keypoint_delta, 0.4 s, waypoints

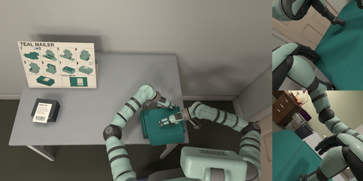R 240 1085 379, -43 90 -8, -88 -44 -17, 60, tips 16 -1 102, 18 72 105, 4 71 106. L 255 1116 492, 23 97 1, -95 23 20, 66, tips 13 0 104, 18 -79 105, 4 -79 105. Base. Camera 1974, 6 88 48, 100 -7 0

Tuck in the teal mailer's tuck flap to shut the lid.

R512489429491497499505502502t497508502m500499500 L502503500501499499493503501t500500500i499501500m500500501 B500500500
